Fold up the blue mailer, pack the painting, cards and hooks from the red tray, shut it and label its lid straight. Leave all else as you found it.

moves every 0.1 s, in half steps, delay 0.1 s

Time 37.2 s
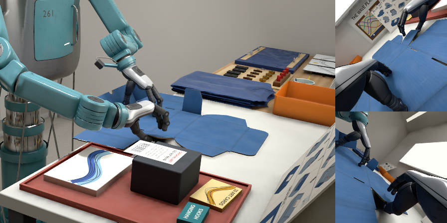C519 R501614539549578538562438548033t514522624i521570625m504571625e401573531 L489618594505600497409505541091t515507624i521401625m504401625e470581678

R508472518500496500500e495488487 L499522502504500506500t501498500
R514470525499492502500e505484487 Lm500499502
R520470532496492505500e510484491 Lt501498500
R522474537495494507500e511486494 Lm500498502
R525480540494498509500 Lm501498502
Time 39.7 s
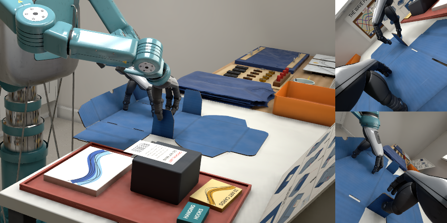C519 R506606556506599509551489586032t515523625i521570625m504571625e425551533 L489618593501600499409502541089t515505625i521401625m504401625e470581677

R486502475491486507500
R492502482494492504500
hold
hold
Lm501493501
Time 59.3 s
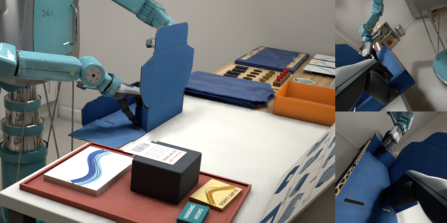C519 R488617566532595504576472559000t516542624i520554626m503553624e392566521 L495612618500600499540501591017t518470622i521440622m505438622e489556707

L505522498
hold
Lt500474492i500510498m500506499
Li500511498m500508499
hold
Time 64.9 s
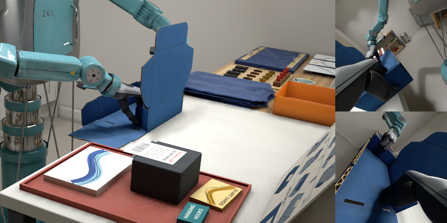C519 R489617566532595504576472559000t516542624i520554626m503553625e392566521 L496614620494599487540514590005t517463621i520444622m505442622e487558711

L497508481529500486500t501479491
L499512482529500486500i500505498m500501500
L498512484524500488500
L499510487t502479491i500507498
hold
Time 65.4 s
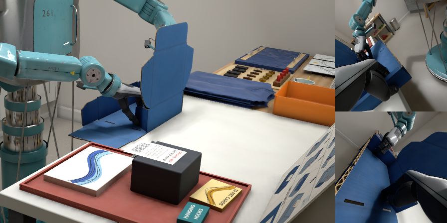C519 R489617566532595504576472559000t516542624i520554626m503553625e392566521 L496615619505599512540487591005t517464622i520445621m505443622e492554702

hold
L500508489t501488496i500503499
L500506489t500499500i500499500
L502502490t500501500m500499500
L501500492i500497500m500497500
L502494494492500503500t500499499i500497500m500496500
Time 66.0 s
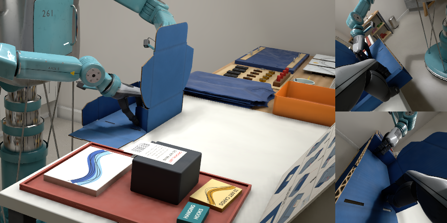C519 R489617566532595504576472559000t516542624i520554626m503553625e392566521 L496615618507599515540484590009t517468623i520445622m505443622e492554701

L504490495484500507500t500499499i500497500m500496500
L505486498481500510500t499507500i500488502m500490502
L505480498481500510500t498515500i500480503m500484503
L512466498489498506500t498523500i500476503m500481503
L519452497497496503500t499518501i501481502m500483502e510474508
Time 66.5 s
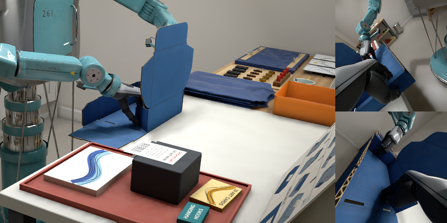C519 R489617566532595504576472559000t516542624i520554626m503553625e392566521 L496611618501600502541497591031t516477623i520432624m505431624e490554705

L529436492499494502500t500509501i501490501m500489501
L532434489499490502500
L529452482500488500500
L523476470502488501500t500499500
L511494451502486501500m500499500
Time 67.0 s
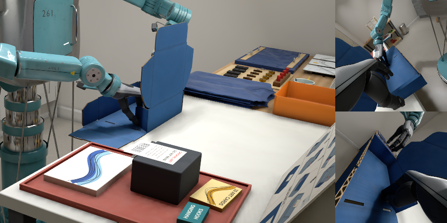C519 R489617566532595504576472559000t516542624i520554626m503553625e392566521 L501597616500600500535500594065t515494624i521414626m504414626e493548706

L502504436500482500500
L497510438500482500500
L500516448500484500500
L504536458500484500500
L508560469500486500500
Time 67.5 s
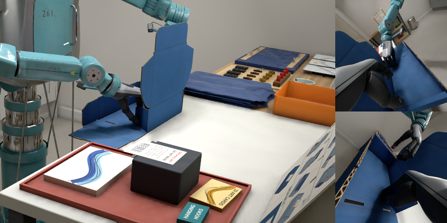C519 R489617566532595504576472559000t516542624i520554626m503553625e392566521 L502596602500600501520499598065t515493624i521414626m504413626e495549694

L509578478498488499500e488528482
L507582483498490499500
L505572489
R500538500 L504558495500496500500
R500530500 L505544498
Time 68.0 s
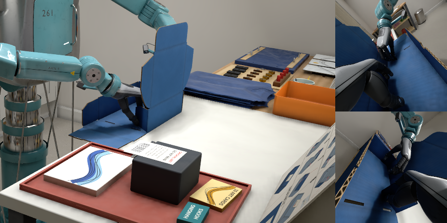C519 R489617566532595504576472559000t516542624i520554626m503553625e392566521 L503612597500600500511500599065t515493624i521414626m504413626e492556689

R500520500 L504536500500500500500
R500512500 L504526502
R502506501
R502504501 L502526505i499498499m499498500
Lt498498500m499497500
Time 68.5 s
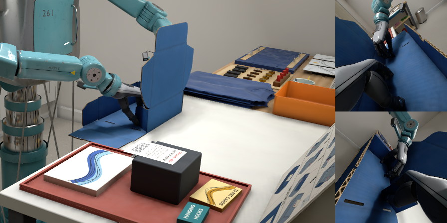C519 R489617566531595504576473559000t516542624i520554626m503553625e392566521 L503618596500600499510501599065t516495624i522415626m505415625e490558688

Li499497500
Lt498497500i499497500m499496501
hold
Rt501513495i500490496m501497498
R500502500t500501500i500499500m500499500 Lt498496501i499497501m499496502
R500500500t500499500i500501500m500501500 Lt497496501i499497501
R502500501t500498500i500501500m500502500 Lm499495502
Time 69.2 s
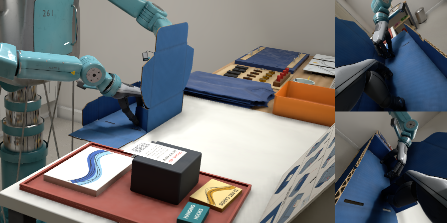C519 R488617566531595504576472559000t516541624i519555626m504554625e392565521 L503618596500600499510501599065t516495624i521414625m504415625e490558688

R502500501501496498500t500499499i500502499m500502499 Li499496500
R501498498499492502500t501498500i500503500m500503500 Lt498498500i500497500m500497501
R497496492490482513500t500492499i500509499m500508500 Lt499495500i500501500m500499500
R492492488482466527500t500486500i501513499m500513500 Lt500491500i501505500m500502500
R486486486478456534500t499483500i501515499m500515500 Lt500486500i500508500m500503500
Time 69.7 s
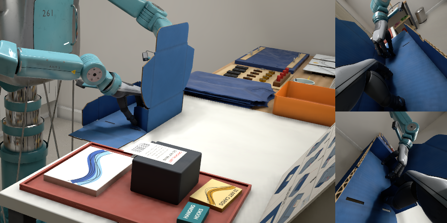C519 R487616566528596504572476565008t516536624i520560626m504559625e393563519 L503618596500600499510501600066t516495625i521412626m504415625e490558688

R484484487481458531500t500482501i501516500m500516501 Lt499487500
R485470490487470523500t500482500i501517500m500518501 Li500507500
R490444492493486512500t500482500i500517500m501519500 Lt499489500i500506500m500501500
R493424495t500482500i500517500m501519500 Lt499491500i500504500
R493418495t500485500i500513500m500514500 Lt499494500i500503500m500499500
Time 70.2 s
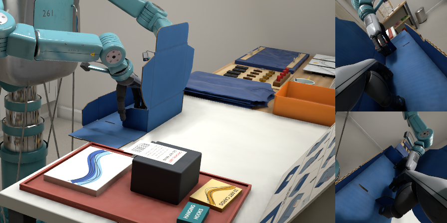C519 R483609563507600494553501585061t515509625i521586625m504586625e403553518 L503618596500600500510500600063t516493625i521414626m504416625e490558688

R489436489505508504500i500508500 Lt499495500i500502500m500498500
R484466476513522510500 Lt499496500
R473490459524542516500 Lt499497500i500501500
R463498442536566523500 Lt499498500
R454500432545584527500
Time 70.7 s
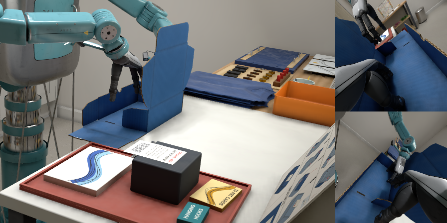C519 R478595558501600502565498576090t515494624i521599625m504599625e397547513 L503618596500600500510500600064t516493624i521414625m504416625e490558688

R448502431550596527500e394478474 Lt499498500m500498500
R444504441545594523500
R445504454537586515500 Lt499498500
R443510475526572506500
R441518497516556498500 Lt499499500m500499501
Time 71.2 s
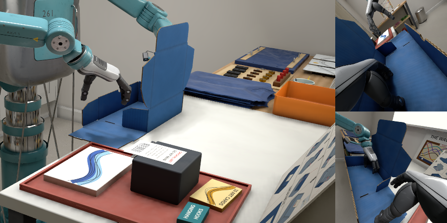C519 R464595544499591542600499504090t515494624i521599625m504599625e371542507 L503618596500600499510500600065t516494624i521414625m504415625e490558688

R436524513511546494500
R439526518510538491500e432482513
R444526520507530492500e445488514
R449528520505526493500e459488511
R451528519505524493500e468490511 Li500499500
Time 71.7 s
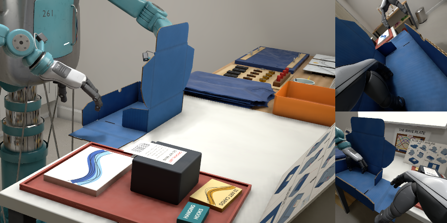C519 R449600546522585548593496464090t515494624i521599625m504599625e351535509 L503618596500600499510501600065t516494624i521414625m504415625e490558688

R451530519505524493500
R446536521503526493500
R442542526502530490500
R457538537499526491500
R487528553496518494500
